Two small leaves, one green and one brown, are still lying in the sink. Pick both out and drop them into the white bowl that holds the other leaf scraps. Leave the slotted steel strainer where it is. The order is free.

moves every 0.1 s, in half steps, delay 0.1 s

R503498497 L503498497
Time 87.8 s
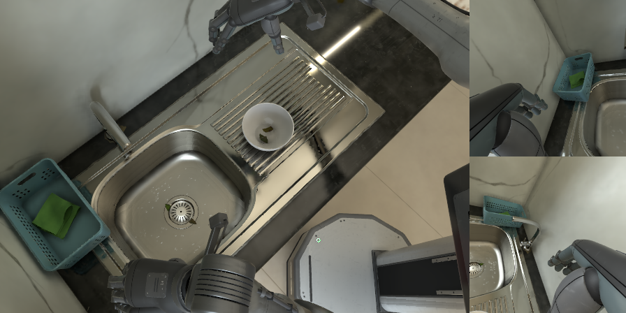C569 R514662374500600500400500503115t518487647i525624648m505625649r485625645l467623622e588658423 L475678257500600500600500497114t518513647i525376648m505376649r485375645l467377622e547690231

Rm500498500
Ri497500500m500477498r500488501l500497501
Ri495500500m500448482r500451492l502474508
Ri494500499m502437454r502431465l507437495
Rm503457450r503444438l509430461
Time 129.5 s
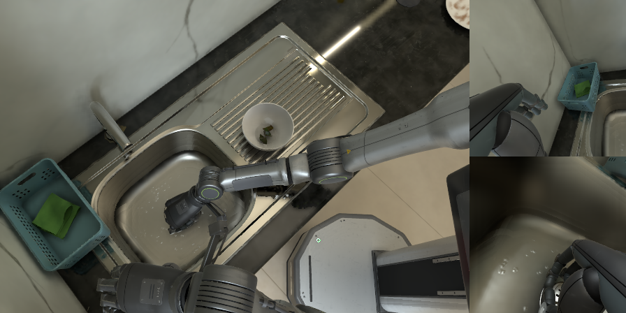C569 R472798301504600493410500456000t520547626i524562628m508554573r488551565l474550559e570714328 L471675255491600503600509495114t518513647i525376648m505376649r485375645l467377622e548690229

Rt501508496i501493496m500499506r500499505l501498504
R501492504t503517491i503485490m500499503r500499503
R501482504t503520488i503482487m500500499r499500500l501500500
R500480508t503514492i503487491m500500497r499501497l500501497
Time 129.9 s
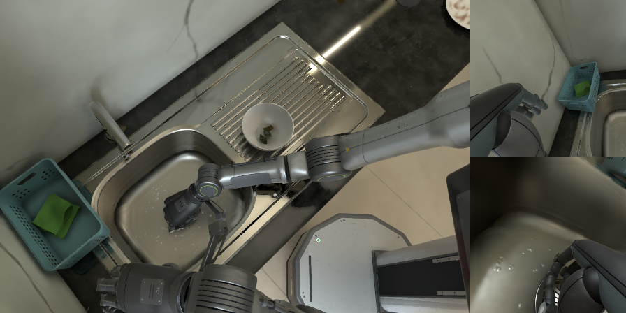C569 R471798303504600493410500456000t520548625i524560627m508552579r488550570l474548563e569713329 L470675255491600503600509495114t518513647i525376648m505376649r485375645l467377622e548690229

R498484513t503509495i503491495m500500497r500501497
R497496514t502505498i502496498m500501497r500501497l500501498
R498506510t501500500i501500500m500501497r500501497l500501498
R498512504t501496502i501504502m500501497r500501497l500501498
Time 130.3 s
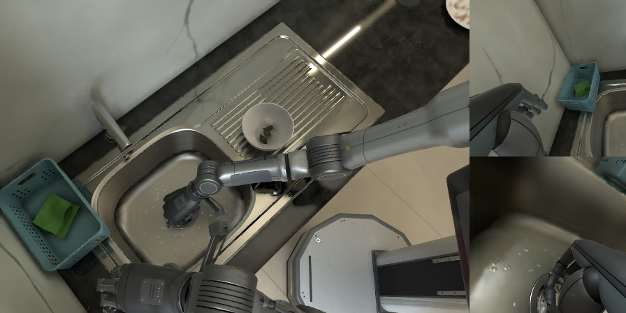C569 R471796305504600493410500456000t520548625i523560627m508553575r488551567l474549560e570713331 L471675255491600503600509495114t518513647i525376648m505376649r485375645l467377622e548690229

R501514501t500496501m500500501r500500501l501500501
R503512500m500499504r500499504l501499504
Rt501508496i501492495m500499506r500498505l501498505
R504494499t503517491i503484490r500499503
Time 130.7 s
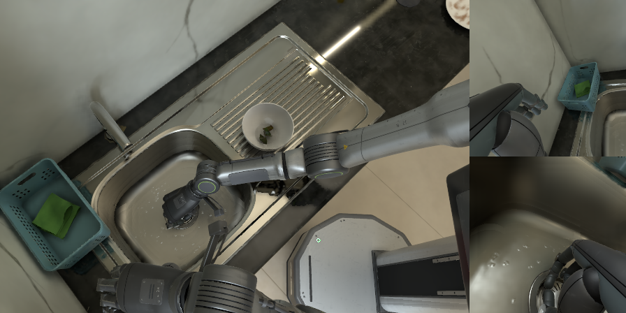C569 R470799306504600493410500456000t520544626i524564629m508553575r488551567l474550561e568712331 L470675255491600503600509495114t518513647i525376648m505376649r485375645l467377622e548690229

R504480499t503520488i503482487m500500501r499500500l501500500
R503462497t503514492i503487491m500500497r500501497l500501497
R501444499t502509495i502491495r500501497
R503436500t502505498i502496498m500501497r500501497l500501498
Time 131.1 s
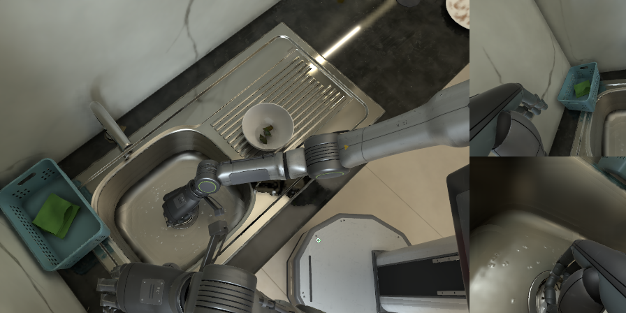C569 R470797306504600493410500456000t520549625i523560627m508553577r488550569l474549562e569713331 L470675255491600503600509495114t518513647i525376648m505376649r485375645l467377622e548690229

R501432501t501500500i501500500m500501497r500501497l500501498
R503446503t500496502i500504502m500501497l500501498
Rm500500501r500500501l501500501
R503484500t500497501m500499504r500499504l501499503
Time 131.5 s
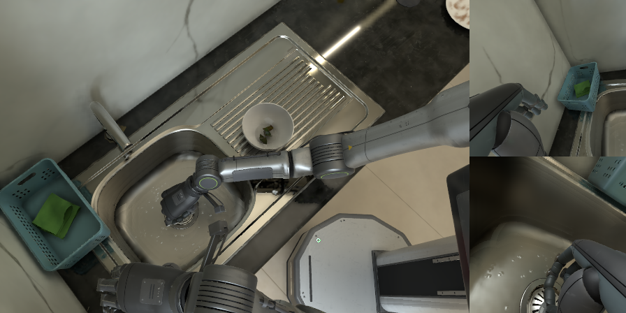C569 R470787306503600493410500456000t520547625i524562628m508554573r488551565l473550559e573715332 L471675255491600503600509495114t518513647i525376648m505376649r485375645l467377622e548690229

Rt501508496i501492496m500499506r500499505l501498504
Rt500497501i499503501m500499513r500497512l501497510
Rt500499502i499502502
R501494499t500494502i499508502r500500503l500499503
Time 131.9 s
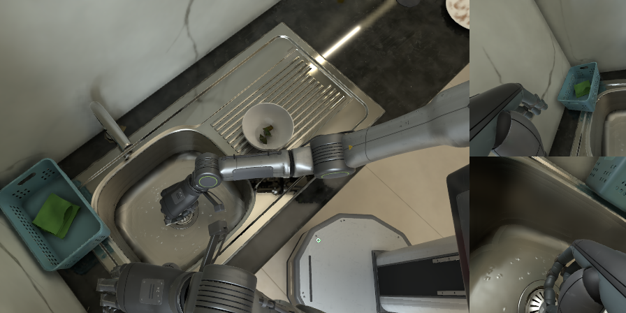C569 R470785306504600493410500456000t520547625i524562628m508552581r488549572l475548565e573716332 L470675255491600503600509495114t518513647i525376648m505376649r485375645l467377622e548690229

R503478497503504506500t500494501i498509500r500500501l500500502
R504456496507506513500t500491501i498510500
R512430492509510522500t500491501i498510500
R517410489512512530500t500490501i499510500
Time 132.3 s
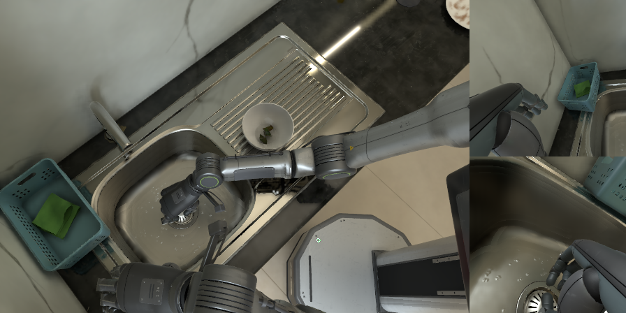C569 R470783306501600494410498457007t520539628i522573630m508552588r488548578l475547571e575717332 L470675255492600503600509495114t518513647i525376648m505376649r485375645l467377622e548690229

R527394486511514536500t500490500i499510500
R533384483510516540500t499490500i499510500
R539378486507516543500t498490504i498509504
R543378493505514544500t496490511i498509510
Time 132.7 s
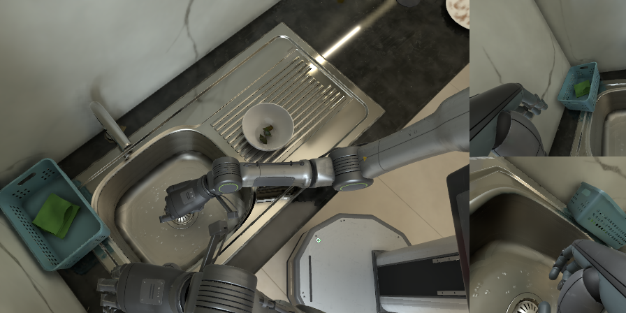C569 R473767304482598500408484463026t520526628i520586630m508552588r488548578l475547571e589724326 L471675255492600503600509495114t518513647i525376648m505376649r485375645l467377622e548690229

R545382505504512545500t497491514i499506513
R549386515500510547500t500492513i500509513
R551392526497508547500t503491509i500506508
R555396533494508546500t503490504i500511504
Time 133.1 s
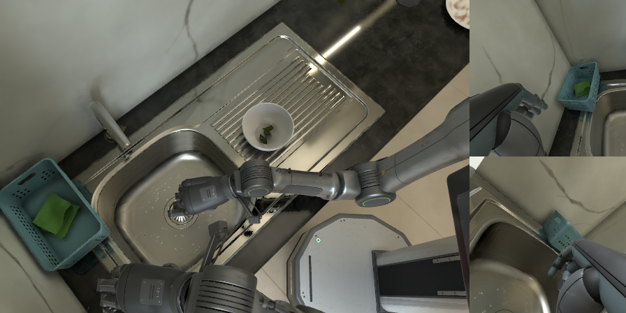C569 R478748304459591504413462470045t517513644i518598645m508552588r488548578l475547571e604730317 L471675255492600503600509495114t518513647i525376648m505376649r485375645l467377622e548690229

R552404536494506544500
R548414535494504541500t500495500
R538430530494502532500
R529446522495502524500t499499500
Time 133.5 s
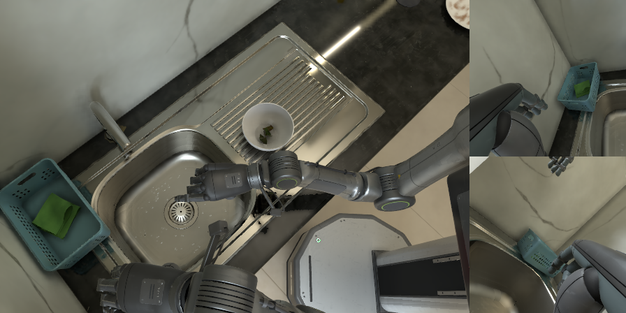C569 R486731310438578504424440474060t519503648i518609649m508552588r488548578l475547571e618733316 L471675255491600503600509495114t518513647i525376648m505376649r485375645l467377622e548690229

R518466513497502514500t499500500
hold
hold
R501496499500500503500
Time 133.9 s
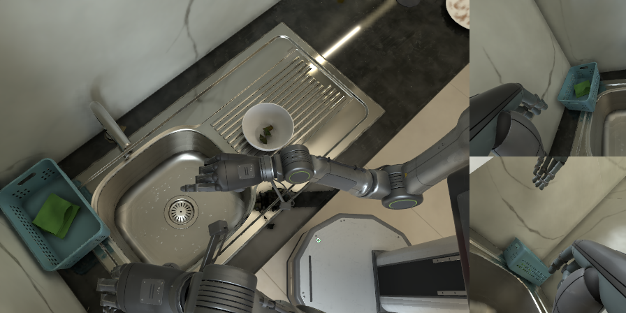C569 R489724313430571503430432476061t518502648i518609649m508552588r488548578l475547571e623734318 L471675255491600503600509495114t518513647i525376648m505376649r485375645l467377622e548690229

hold
hold
hold
hold
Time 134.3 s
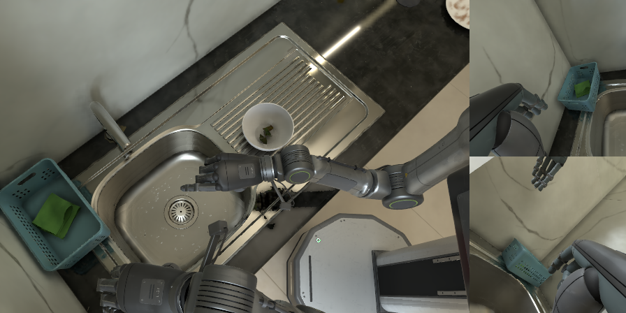C569 R489724313429570503431431477061t518502648i518609649m508552588r488548578l475547571e623734318 L471675255491600503600509495114t518513647i525376648m505376649r485375645l467377622e548690229

hold
hold
hold
hold
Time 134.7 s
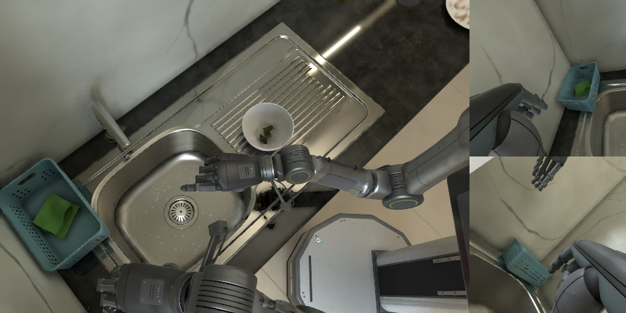C569 R489724313429570503431431477061t518502648i518609649m508552588r488548578l475547571e623734318 L471675255491600503600509495114t518513647i525376648m505376649r485375645l467377622e548690229

hold
hold
hold
hold
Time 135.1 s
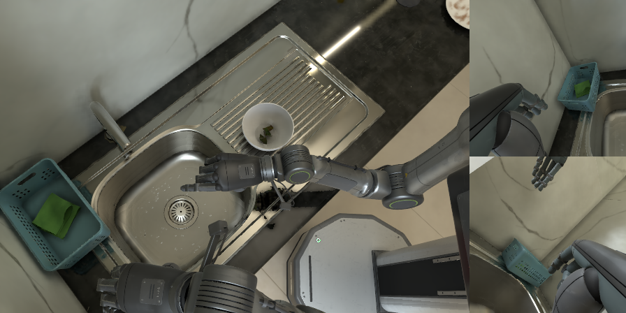C569 R489724313429570503431431477061t518502648i518609649m508552588r488548578l475547571e623734318 L471675255491600503600509495114t518513647i525376648m505376649r485375645l467377622e548690229

done
